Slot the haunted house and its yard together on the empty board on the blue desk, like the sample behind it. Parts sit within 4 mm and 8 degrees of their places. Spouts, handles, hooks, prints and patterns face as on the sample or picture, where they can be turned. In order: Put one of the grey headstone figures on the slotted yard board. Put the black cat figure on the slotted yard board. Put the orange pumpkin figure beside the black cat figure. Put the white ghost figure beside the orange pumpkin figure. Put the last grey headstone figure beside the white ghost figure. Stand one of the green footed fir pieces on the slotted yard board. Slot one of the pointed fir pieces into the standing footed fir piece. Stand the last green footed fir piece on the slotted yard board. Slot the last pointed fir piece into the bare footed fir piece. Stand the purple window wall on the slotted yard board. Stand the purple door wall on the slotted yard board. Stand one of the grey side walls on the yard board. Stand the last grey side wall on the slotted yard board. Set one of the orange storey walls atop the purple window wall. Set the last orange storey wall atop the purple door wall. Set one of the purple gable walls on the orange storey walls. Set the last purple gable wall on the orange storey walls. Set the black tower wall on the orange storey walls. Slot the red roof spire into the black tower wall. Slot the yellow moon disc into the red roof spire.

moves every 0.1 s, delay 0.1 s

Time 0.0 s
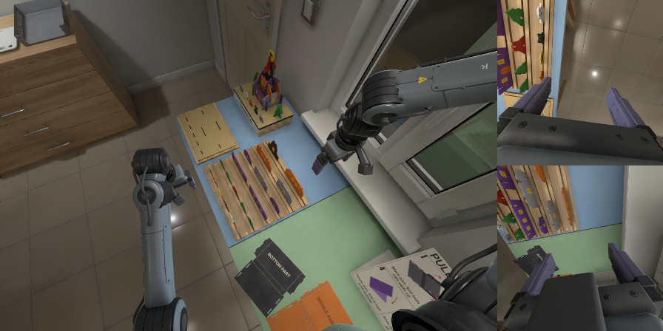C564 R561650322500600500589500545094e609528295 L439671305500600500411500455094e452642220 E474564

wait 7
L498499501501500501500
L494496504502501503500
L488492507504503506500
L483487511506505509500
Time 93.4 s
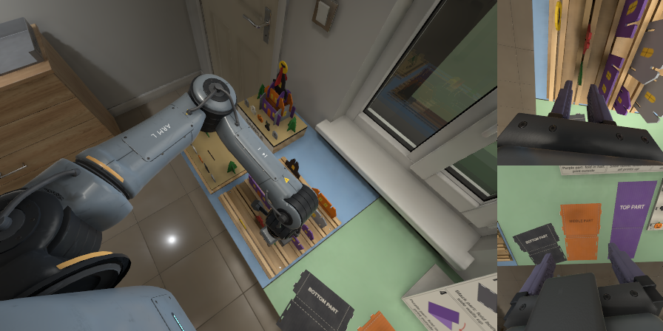C563 R602649199500600500568500426094e589528146 L520685279500600500583500555028e478586331 E547563

L500511500
L500514500
L500514501
L500513500
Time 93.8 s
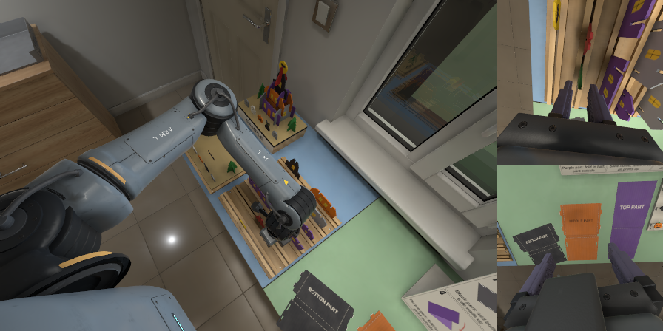C563 R602649199500600500568500426094e589528146 L520691279500600500583500556028e478589330 E547563

L500510500500500500472
L500507500
L500504500
hold
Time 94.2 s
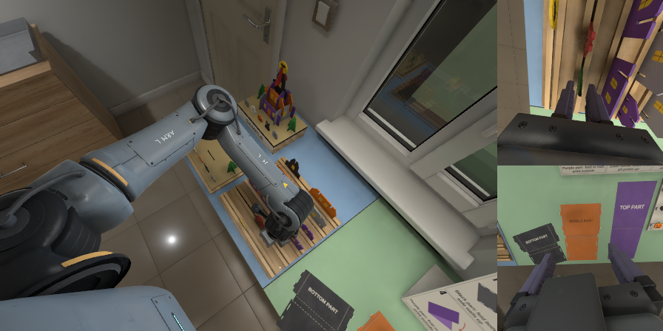C563 R602649199500600500568500426094e589528146 L520694279500600500583500556008e478591330 E547563

hold
L500500500
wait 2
L500494500
L500487500
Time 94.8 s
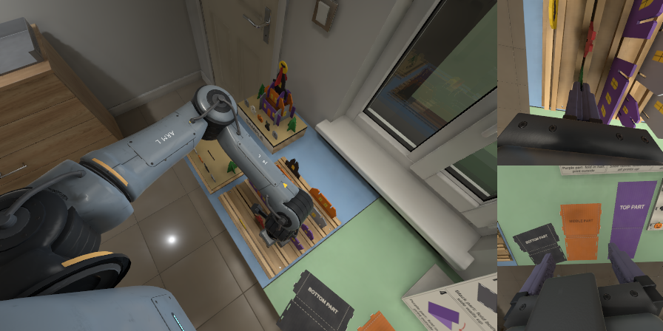C563 R602649199500600500568500426094e589528146 L520694279500600500583500556003e477591330 E547563

L500481500
L500477500
L500474500e501482504
L499473502e503473504
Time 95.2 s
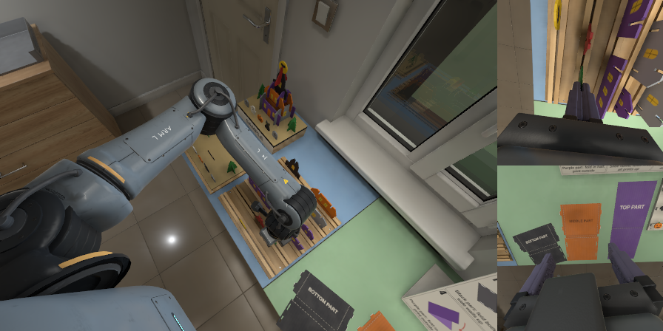C563 R602649199500600500568500426094e589528146 L520685279500600500583499556003e477585332 E547563

L496473508500496501500e498470507
L491475516500491501500e487476511
L483479527500487500500e472482516
L478483536500485500500
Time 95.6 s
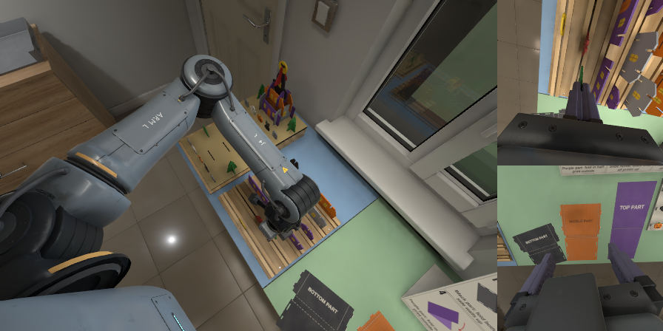C563 R602649199500600500568500426094e589528146 L517673285500600500577500563003e471574337 E547563

L474487542499484501500
L473491545500483500500
L472494547500483500500
L472496546500484500500e449492508
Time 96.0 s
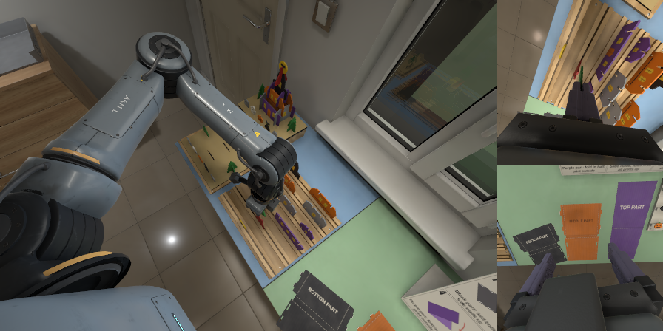C563 R602649199500600500568500426094e589528146 L505668304500600500559500581003e448571344 E547563

L473498546500484500500
L473500547500484500500
L472501547500484501500
L473502546501483501500
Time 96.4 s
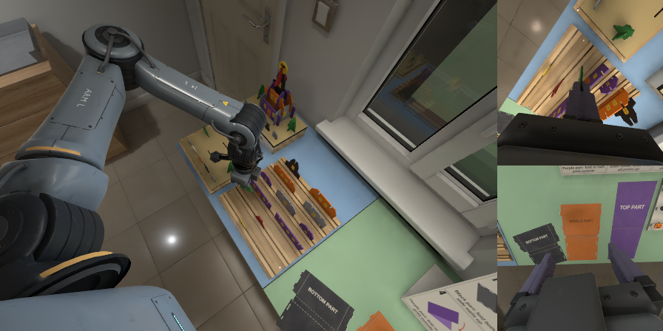C563 R602649199500600500568500426094e589528146 L493668325500600499537501593003e427569345 E547563

L473503546501483500500
L472504546500484500500e470497495
L472504546500484500500
L474504546501484500500
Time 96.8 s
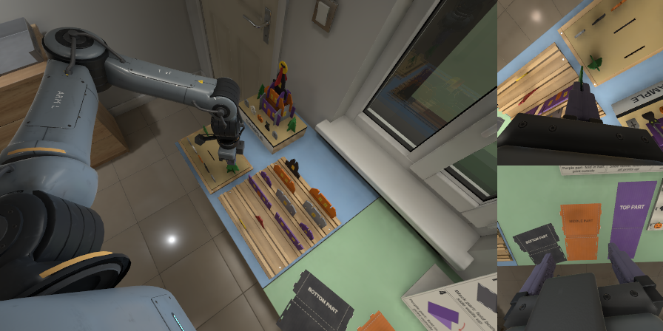C563 R602649199500600500568500426094e589528146 L480669345500600499512501599003e413569342 E547563

L473506546501484500500
L473506546501484500500
L472506546500483500500
L472507547500483500500
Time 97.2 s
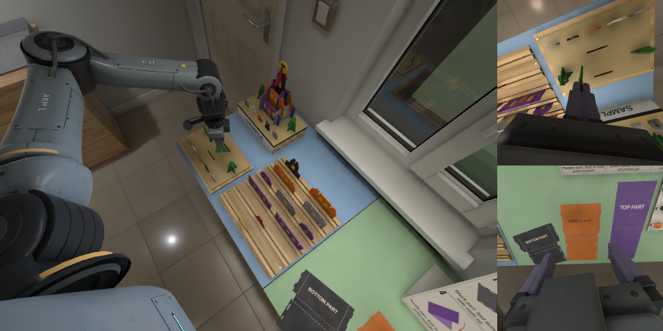C563 R602649199500600500568500426094e589528146 L468671366500600500486500599003e407570341 E547563

L473506547501484500500
L473506546501484501500
L475505543500484501500
L478505539500484500500
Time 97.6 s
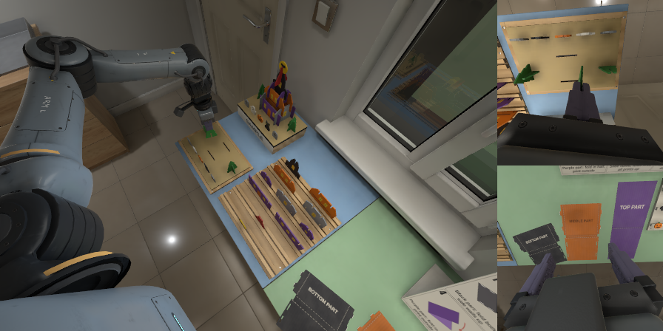C563 R602649199500600500568500426094e589528146 L456674387500600499461500592003e410572341 E547563

L482504530501486500500
L488504520501490500500
L494502510501494500500
L499501503
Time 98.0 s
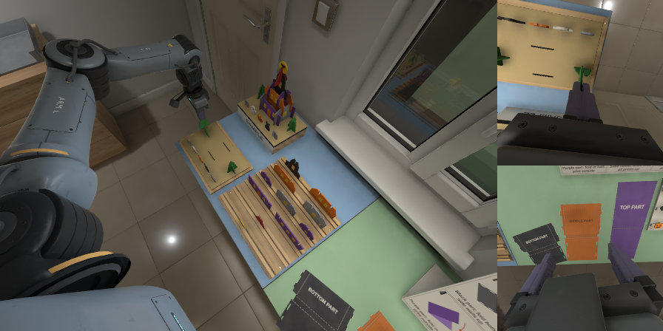C563 R602649199500600500568500426094e589528146 L449676399500600500445500583003e414575342 E547563

hold
hold
hold
hold
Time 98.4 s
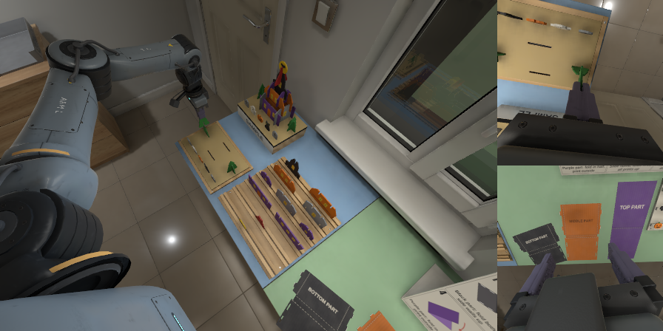C563 R602649199500600500568500426094e589528146 L449676399500600500444500583003e414575342 E547563

L499501499
L499504499
L499505499
L500505500
L500505500
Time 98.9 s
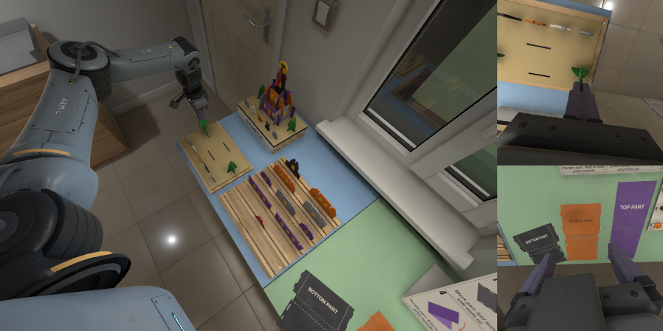C563 R602649199500600500568500426094e589528146 L449678399500600500444500583003e414575342 E547563

L501505500
L500505500
L500505500
L500506500
